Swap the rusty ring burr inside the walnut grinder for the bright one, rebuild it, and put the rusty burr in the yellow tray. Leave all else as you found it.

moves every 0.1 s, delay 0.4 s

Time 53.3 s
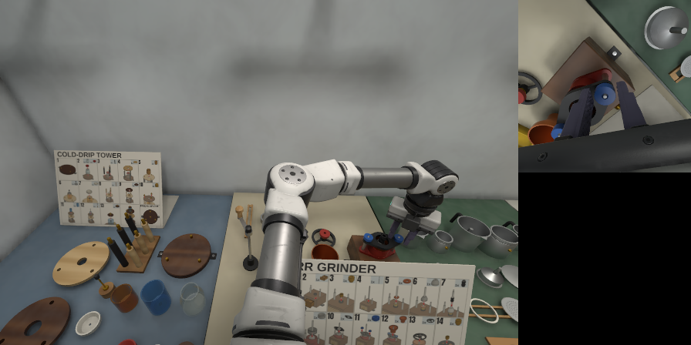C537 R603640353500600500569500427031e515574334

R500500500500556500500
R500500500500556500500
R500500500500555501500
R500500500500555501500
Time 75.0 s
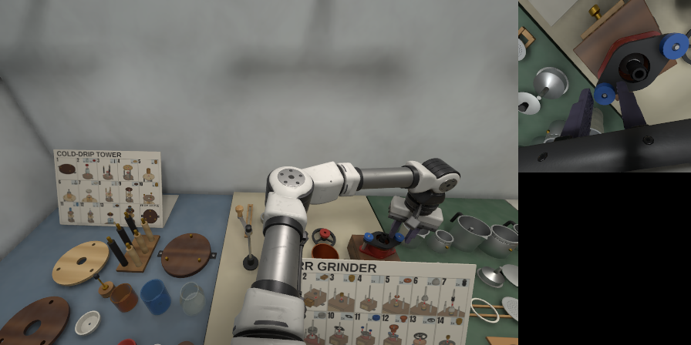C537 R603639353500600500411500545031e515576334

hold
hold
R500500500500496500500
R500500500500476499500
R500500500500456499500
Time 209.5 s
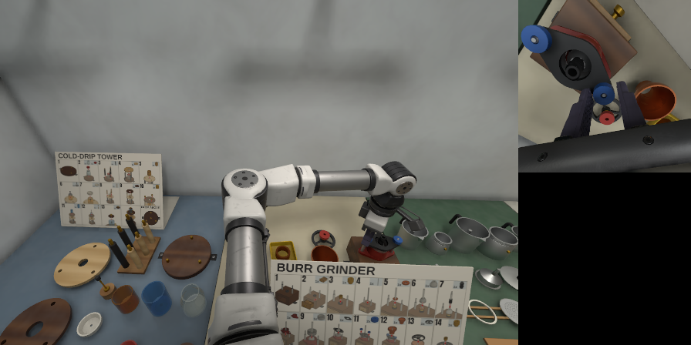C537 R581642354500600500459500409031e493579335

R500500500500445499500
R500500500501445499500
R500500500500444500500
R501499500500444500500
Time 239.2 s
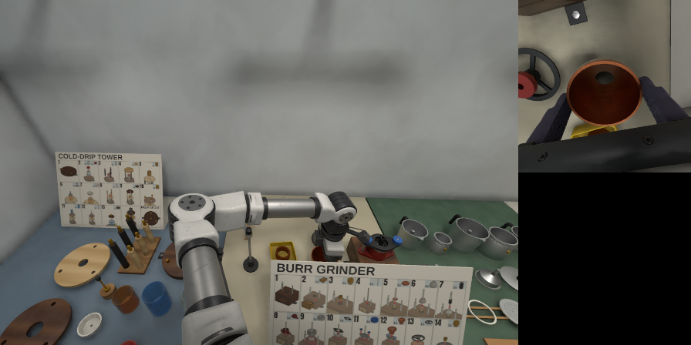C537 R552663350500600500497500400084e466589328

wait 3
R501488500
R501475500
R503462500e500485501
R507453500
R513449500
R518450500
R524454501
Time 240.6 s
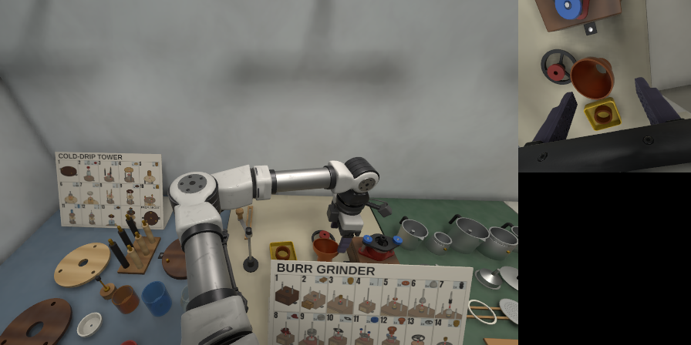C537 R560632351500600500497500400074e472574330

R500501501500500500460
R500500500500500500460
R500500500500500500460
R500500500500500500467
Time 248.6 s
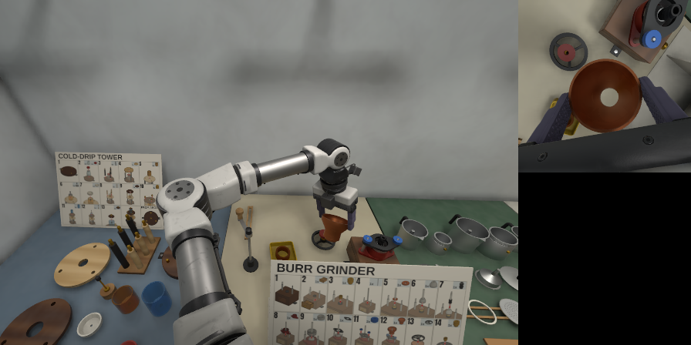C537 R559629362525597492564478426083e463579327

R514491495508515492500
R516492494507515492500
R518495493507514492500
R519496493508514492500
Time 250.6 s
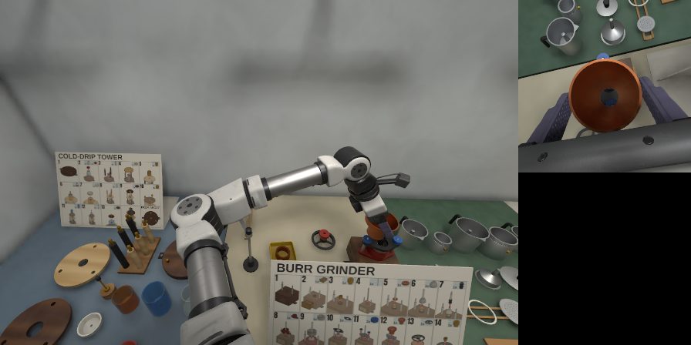C537 R589621353557582497496500400083e472590330

R500508500
hold
hold
hold
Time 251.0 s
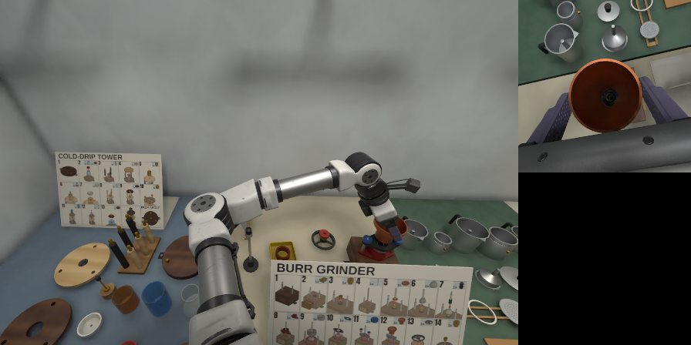C537 R593626353557582498496500400083e474592330

R500500499
R500501499
R500506500
R500509500
R500506500
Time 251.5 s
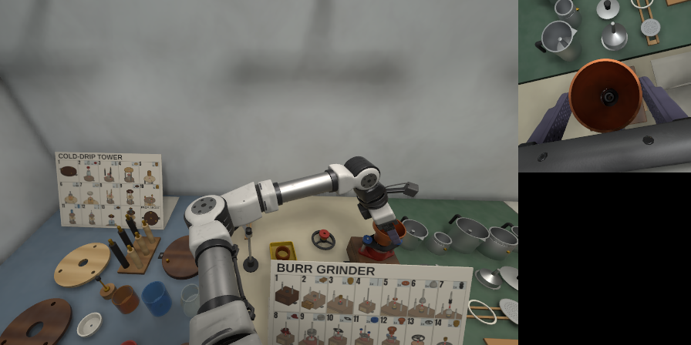C537 R593628353557582498496500400083e474593330

R500502500
hold
hold
R500500499500500500513
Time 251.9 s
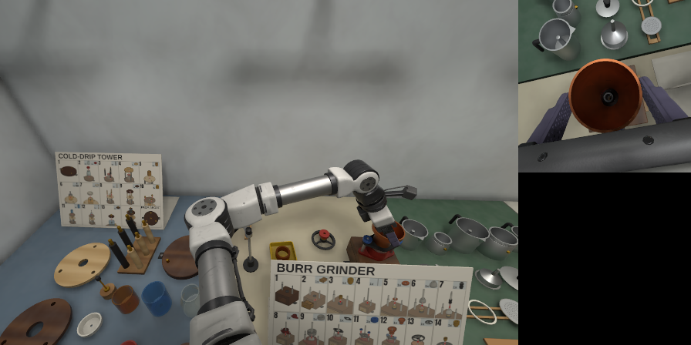C537 R593630353557582498496500400083e474594330

hold
R500500500
hold
hold
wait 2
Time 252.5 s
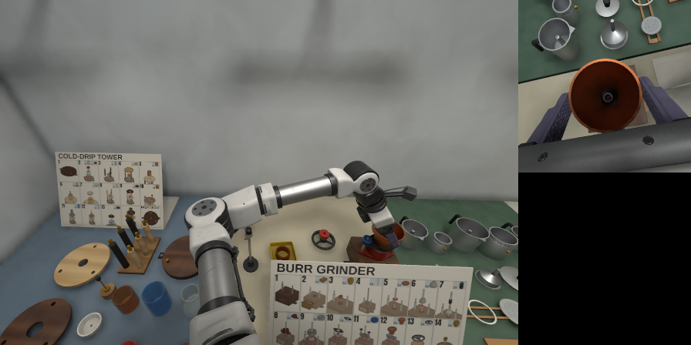C537 R593630353557582498496500400083e474594330

hold
R500489500
R500479500500500500508
R499477500500500502500
R496481503501500504500
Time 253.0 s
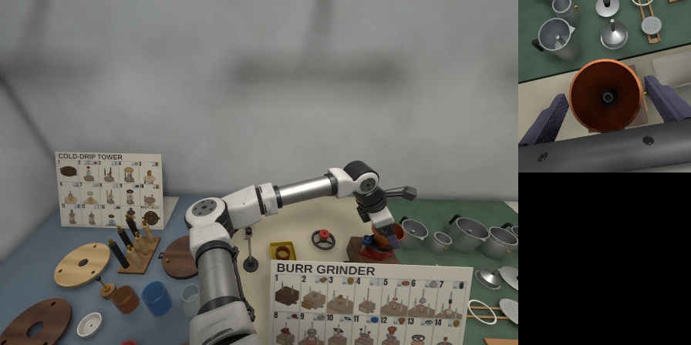C537 R593630353557582498496500400096e474594330

R487488509500500508500
R477495517500500510500
R468504524501500511500e495490499
R462513529501500512500e493494498
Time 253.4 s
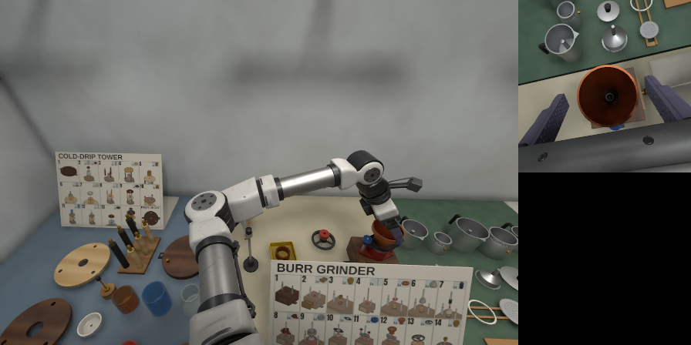C537 R592622353555584498496500400104e475588331

R462521530500500512500e494497498
R465527528500499511500e497501499
R469535523501500512500
R472541520501500512500
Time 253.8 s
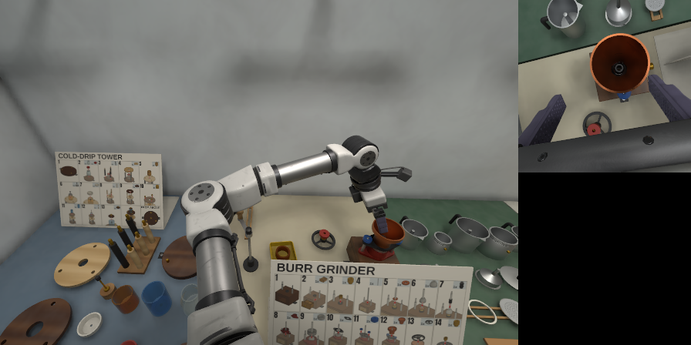C537 R579623363540591499496500400104e473582331

R478545516501500511500
R483547512501500511500
R488546508501500512500
R491543505501499512500
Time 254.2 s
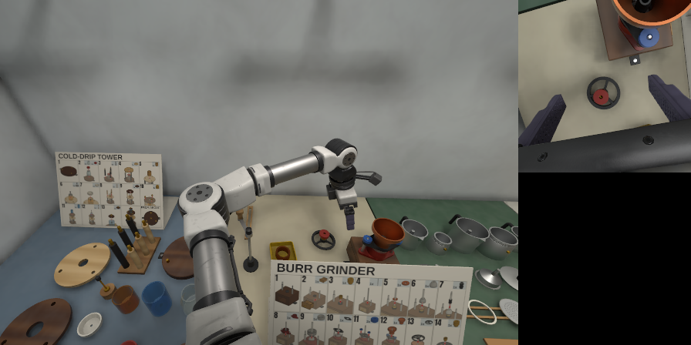C537 R566638373524597499496500400104e473584331

R495532502501500510500
R497520501501500508500
R498509500
hold
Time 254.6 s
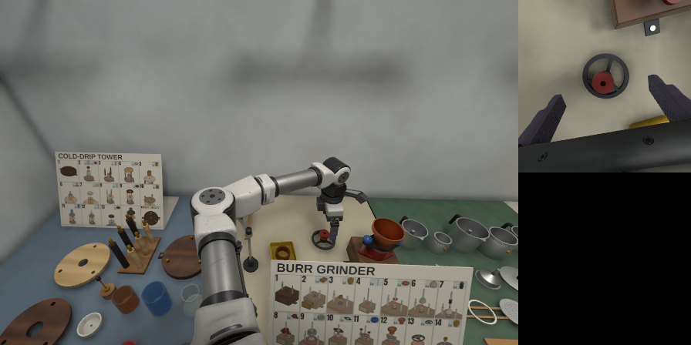C537 R560658377507600500496500400104e479589332

hold
hold
R502508500
R502516500
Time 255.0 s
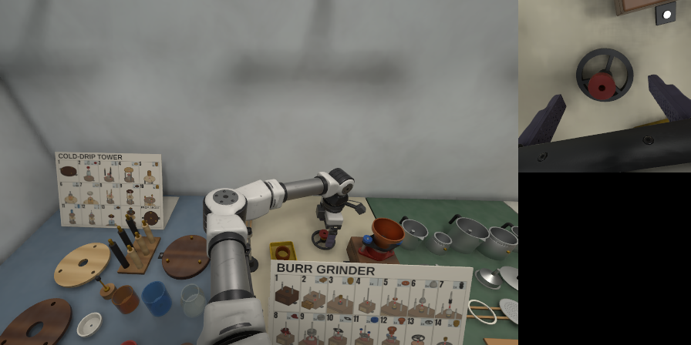C537 R559663377500600500496500400104e482590333

R502520500
R501519500
R500517500
R500514500
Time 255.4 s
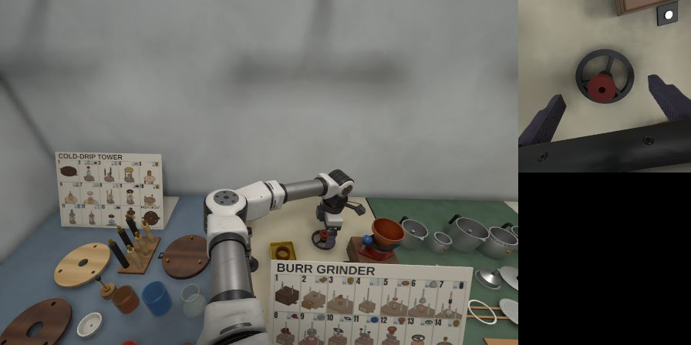C537 R559667377500600500496500400104e483591333

R500508500
hold
hold
R500500500500500501460
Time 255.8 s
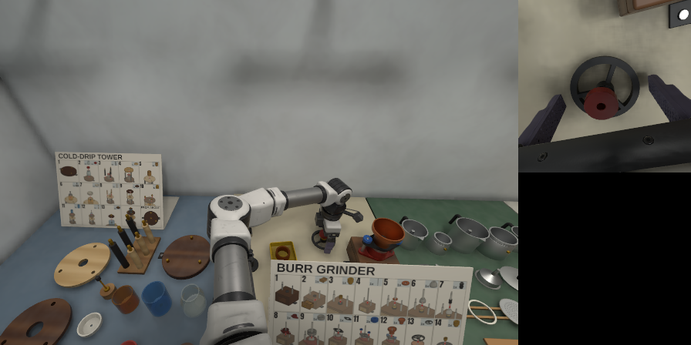C537 R560674377500600500496500400104e484595332

R500500500500500501460
R500500500500500500460
hold
R500500500500500500460
R500500500500500500490
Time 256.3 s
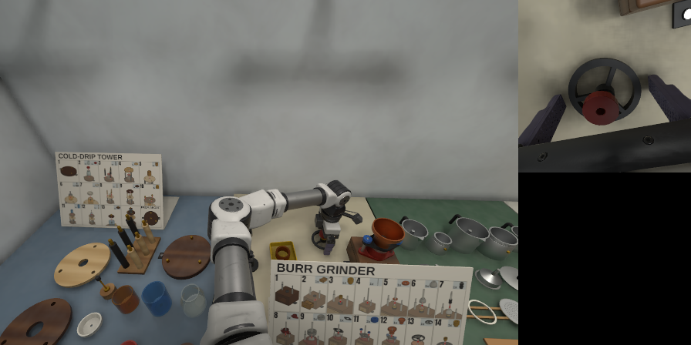C537 R560675377500600500496500400104e485595333

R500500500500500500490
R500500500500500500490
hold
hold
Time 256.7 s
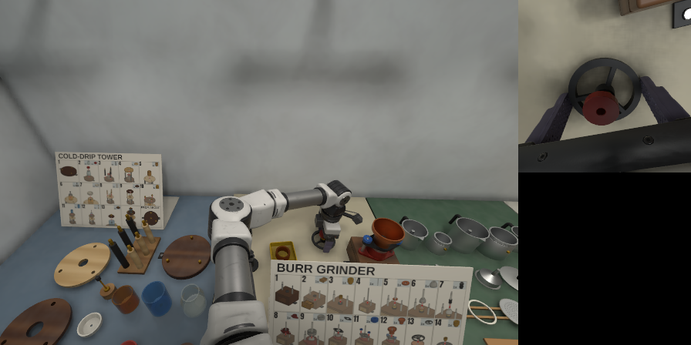C537 R559675377500600500496500400085e484595333

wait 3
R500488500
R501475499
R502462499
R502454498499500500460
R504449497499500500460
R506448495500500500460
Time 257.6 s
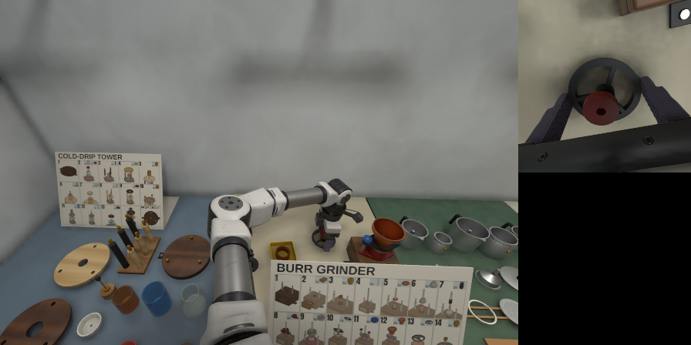C537 R560670377500600500496500400086e483592333

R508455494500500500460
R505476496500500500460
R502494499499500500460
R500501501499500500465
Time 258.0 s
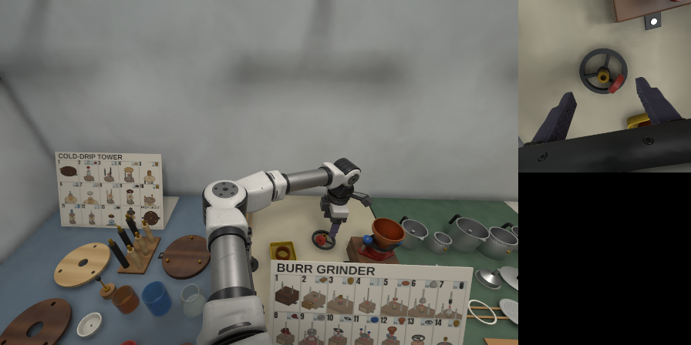C537 R561648376500600500496500400064e483581333

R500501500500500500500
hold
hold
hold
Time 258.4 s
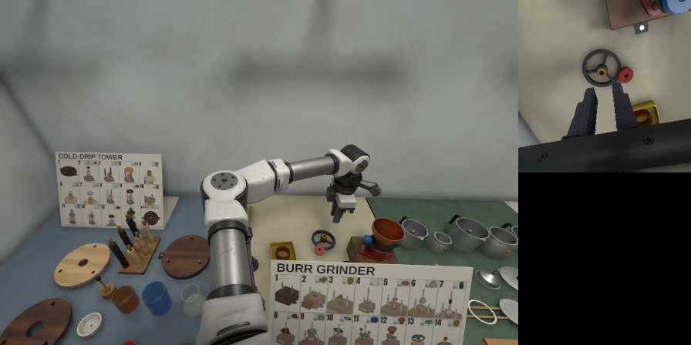C537 R562642375500600500496500400006e483578333

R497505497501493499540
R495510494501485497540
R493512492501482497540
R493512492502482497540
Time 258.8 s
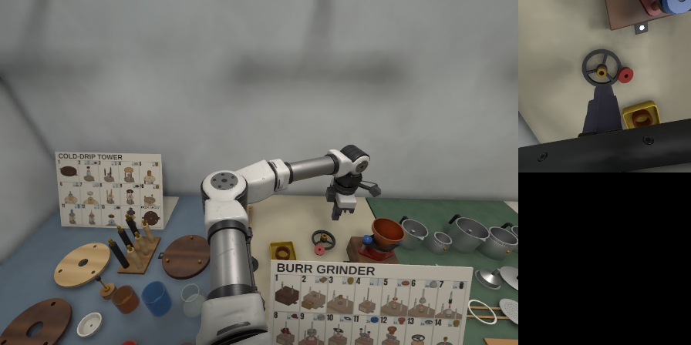C537 R562642375500600500496500400000e483578333

R492513493502481497540
R492513493502481497540
R493512492502482497527
R493512492501482496500
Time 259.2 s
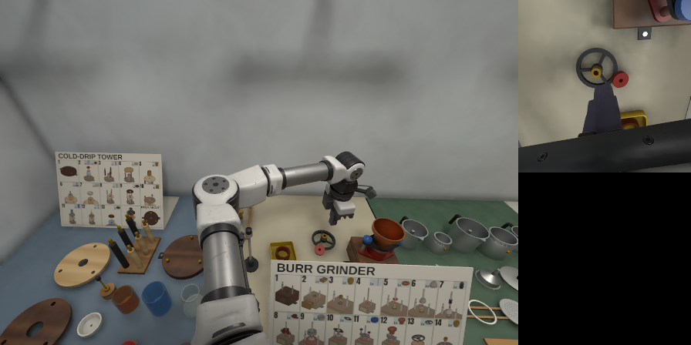C537 R560647372503600503521502402011e477581332

R492513493501481496500
R492513493502481497500
R493513492502482497500
R493513493502482497500
